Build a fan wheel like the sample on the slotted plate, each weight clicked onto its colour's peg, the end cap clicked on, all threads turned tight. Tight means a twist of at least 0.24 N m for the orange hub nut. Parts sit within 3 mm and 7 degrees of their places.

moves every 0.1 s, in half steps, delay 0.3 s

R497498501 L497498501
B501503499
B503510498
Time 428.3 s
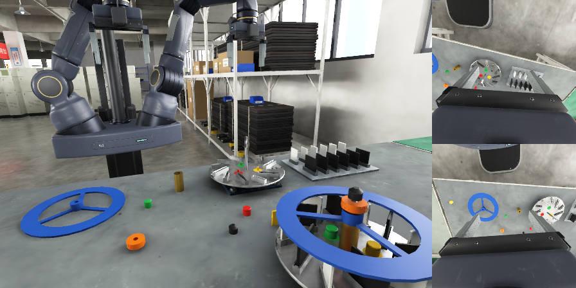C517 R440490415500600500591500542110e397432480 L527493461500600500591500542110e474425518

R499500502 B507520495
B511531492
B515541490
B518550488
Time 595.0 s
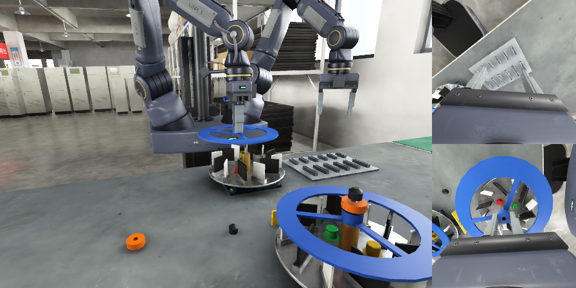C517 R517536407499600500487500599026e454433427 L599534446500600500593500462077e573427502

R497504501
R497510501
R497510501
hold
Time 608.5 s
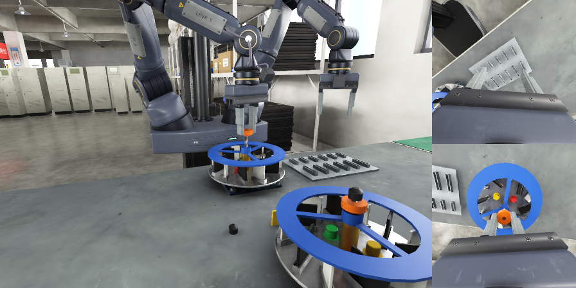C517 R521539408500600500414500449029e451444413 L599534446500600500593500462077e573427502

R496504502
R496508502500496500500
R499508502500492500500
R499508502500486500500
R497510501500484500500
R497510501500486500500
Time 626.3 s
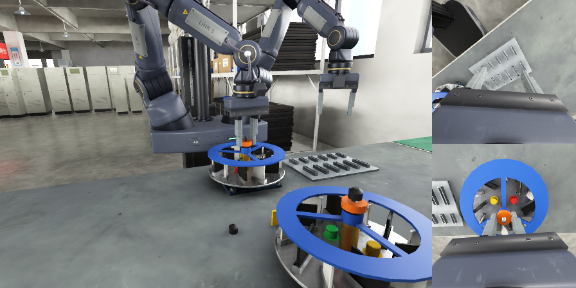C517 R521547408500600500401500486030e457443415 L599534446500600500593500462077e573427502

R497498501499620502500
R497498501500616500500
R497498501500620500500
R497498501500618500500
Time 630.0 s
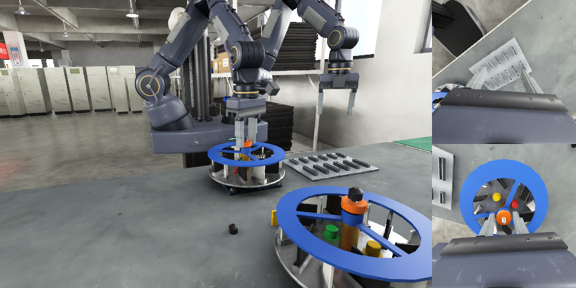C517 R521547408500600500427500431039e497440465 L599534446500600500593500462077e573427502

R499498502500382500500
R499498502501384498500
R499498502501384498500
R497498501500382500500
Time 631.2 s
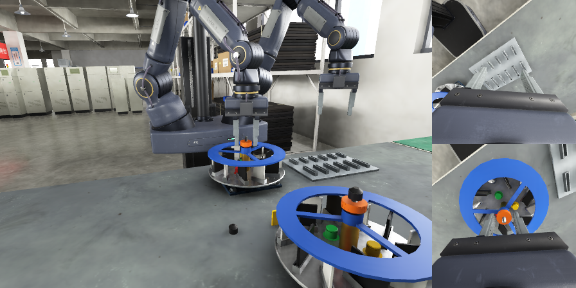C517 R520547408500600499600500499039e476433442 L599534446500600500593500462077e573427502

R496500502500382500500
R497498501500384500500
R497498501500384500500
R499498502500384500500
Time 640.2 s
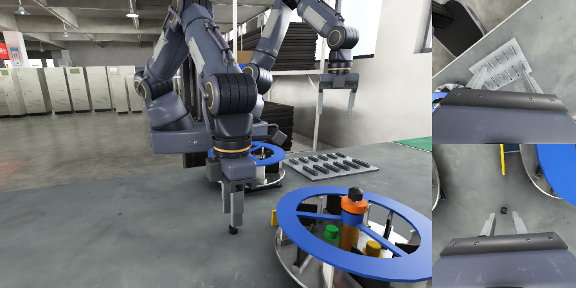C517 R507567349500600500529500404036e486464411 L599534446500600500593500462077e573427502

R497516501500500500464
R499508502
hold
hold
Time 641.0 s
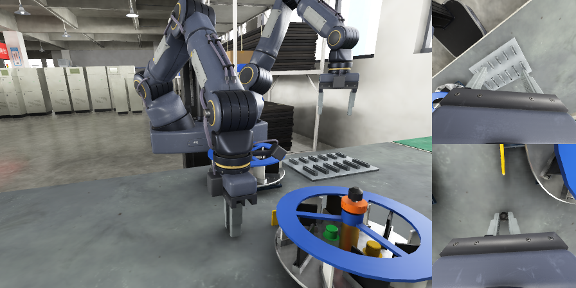C517 R507573349500600500529500404017e487468409 L599534446500600500593500462077e573427502

R499470504
R502440518
R507414539
R516396575500498500500e502412574
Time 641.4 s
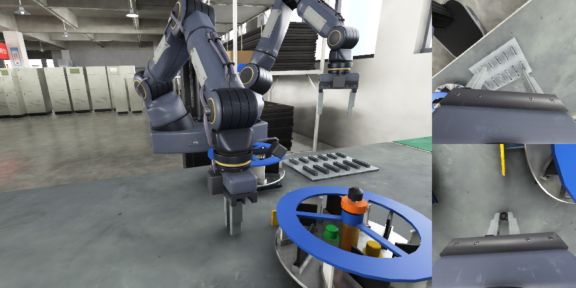C517 R507572349500600500529500404017e487467410 L599534446500600500593500462077e573427502

R524394609500496500500
R531398631500496500500
R532406639502496501500
R531434641502496501500
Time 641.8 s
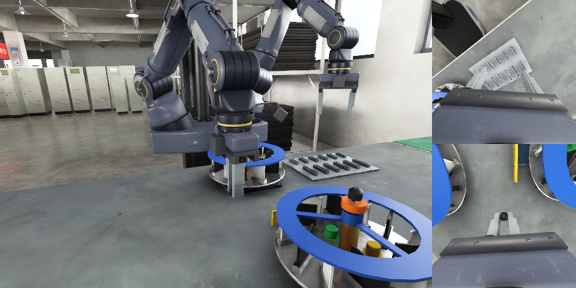C517 R510554360500600500530500404017e486455419 L599534446500600500592500462077e573427502

R530462640502496501500
R529486627
R526496610500498500500
R516500575500498500500
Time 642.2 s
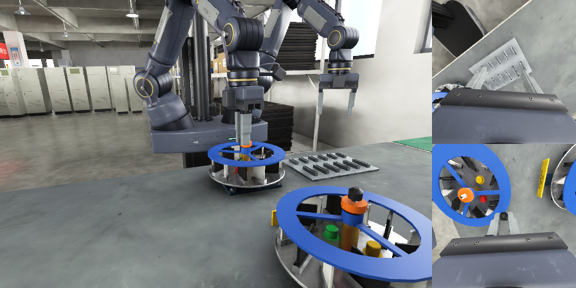C517 R516538388500600499532499405017e484437442 L599534446500600500593500462077e573427502

R506500541
R501498516
R498500506
R499506502
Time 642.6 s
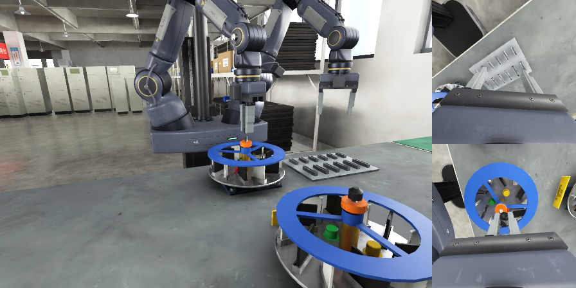C517 R521537407500600499534499406017e482431456 L599534446500600500593500462077e573427502

R497512501
hold
hold
hold
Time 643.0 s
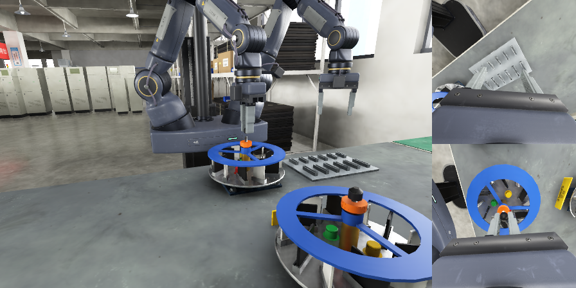C517 R521538408500600499534500406017e483431457 L599534446500600500592500462077e573427502

hold
R496502502
R493504503501498498500
R493508503501492498500
R494508501500486500500
R497510501500480500500
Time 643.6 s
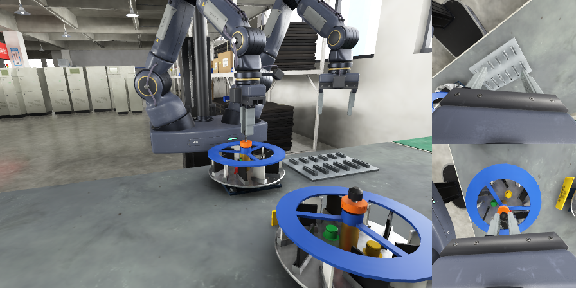C517 R521539408500600500534500406017e483431456 L599534446500600500593500462077e573427502

R499508502500474500500
R499508502500468500500
R499506502500470500500
R499504502501482498500
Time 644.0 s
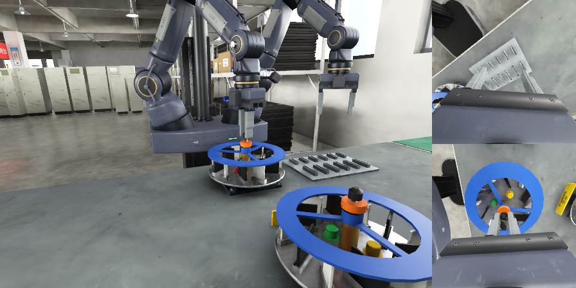C517 R521541408500600500544500410017e483432455 L599534446500600500593500462077e573427502

hold
R499500502498498499500
hold
hold
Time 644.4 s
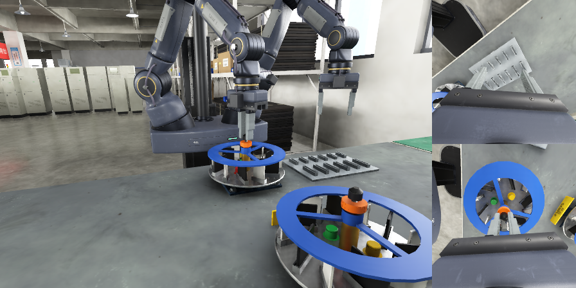C517 R521542408500600500559500419017e482432452 L599534446500600500592500462077e573427502

R499506502
R499512502
R499516502
R499520502
hold
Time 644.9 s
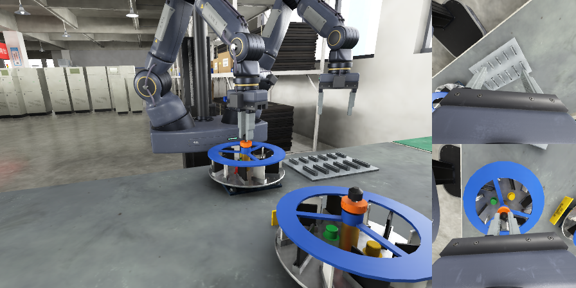C517 R521542408500600499559500419017e482432453 L599534446500600500593500462077e573427502

R499518502
R499510502
R499502502
hold
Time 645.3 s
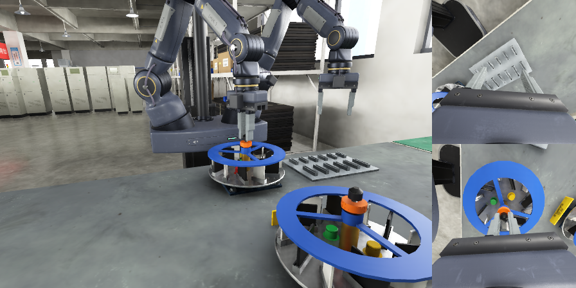C517 R520543408500600499559499419017e482432452 L598534446500600500592500462077e573427501

hold
hold
hold
R499498502
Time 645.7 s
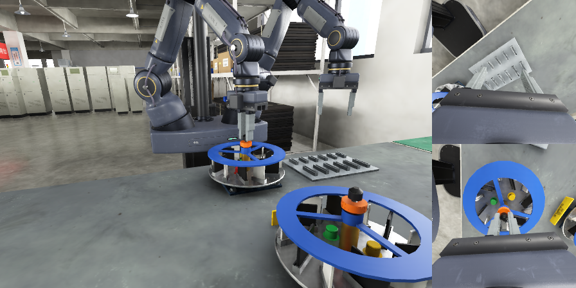C517 R521543408500600500559500419017e482432452 L599534446500600500593500462077e573427502

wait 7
R497498501500500500510
hold
hold
hold
hold
hold
R498498503
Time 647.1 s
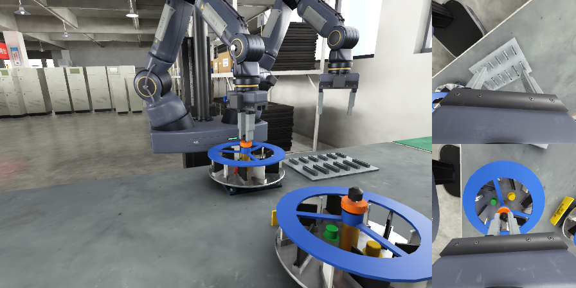C517 R521543408500600499559500419019e482432452 L599534446500600500593500462077e573427502

R498488503
R498470503
R497436501
R490412500500500500540
R464404502500500500540
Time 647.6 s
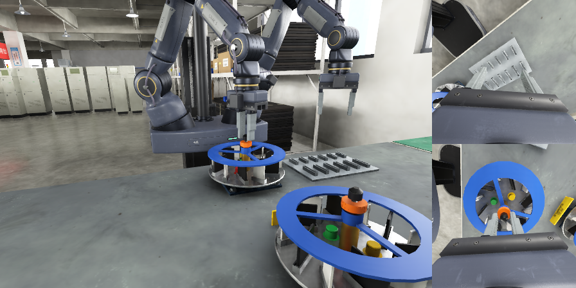C517 R521542408500600500559500419027e481431453 L599534446500600500593500462077e573427502

R433412502500500500540
R396442503500500500540
R370472505502500501540
R356492505502500501537
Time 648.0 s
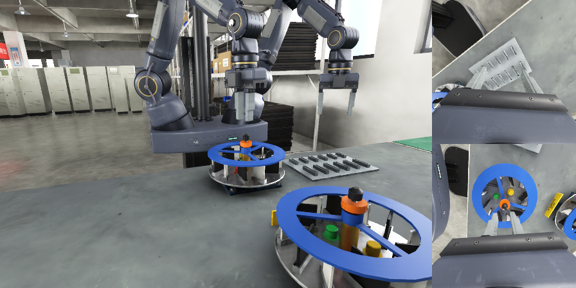C517 R516524408500600499559499419027e467424458 L599534446500600500593500462077e573427502

R356498505
R364502503
R382502506
R420500503
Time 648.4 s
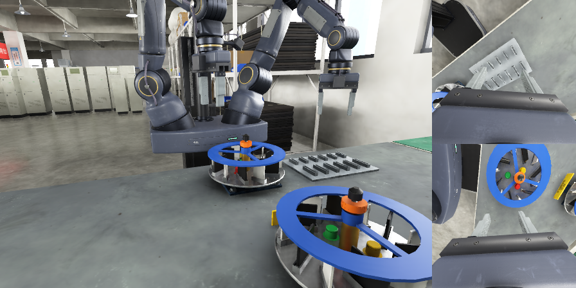C517 R490519409500600500559500419067e443421461 L599534446500600500592500462077e573427501

R454500502
R483500500
hold
hold
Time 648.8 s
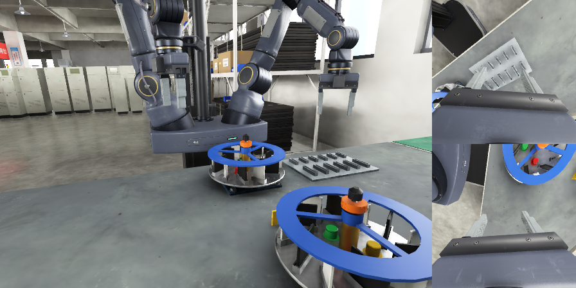C517 R470519409501600500559500419078e426422462 L598534446500600500593500462077e573427501

hold
hold
hold
hold
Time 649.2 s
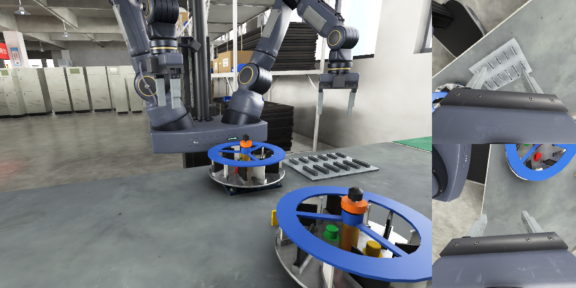C517 R469519409500600500559500419078e426422462 L599534446500600500593500462077e573427501

hold
hold
hold
hold
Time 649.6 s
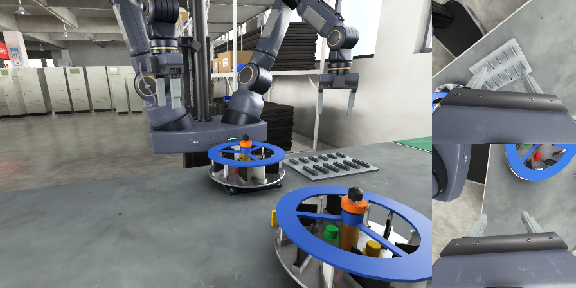C517 R469519409500600500559500419078e426422462 L599534446500600500593500462077e573427502

hold
hold
hold
hold
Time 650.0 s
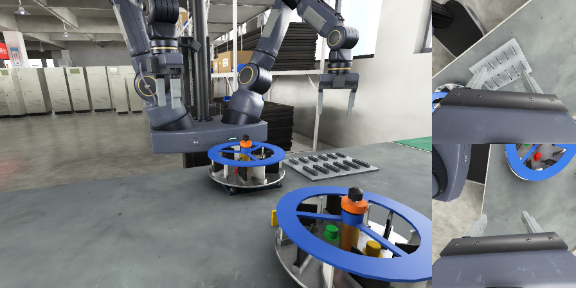C517 R469519409500600500559500419078e426422462 L599534446500600500593500462077e573427502

done
